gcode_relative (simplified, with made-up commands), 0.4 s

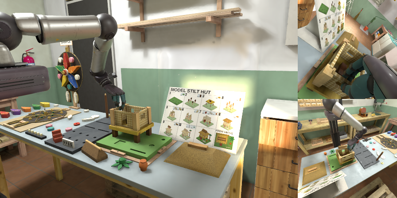R 569 -1 159, 1 -8 -100, -2 -100 8, 4, tips 15 36 124, 23 55 125, 6 55 125, -10 42 56, -22 41 51. Base. Camera -244 -718 455, 82 53 -23, 54 -84 -4

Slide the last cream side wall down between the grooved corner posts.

G91 G1 X-0.6 Y0.1 Z-2.8 A0.0 B0.0 C0.0 S0.0
M100 (thumb) -0.5 -3.7 0.7
M100 (middle) 0.2 1.0 0.7
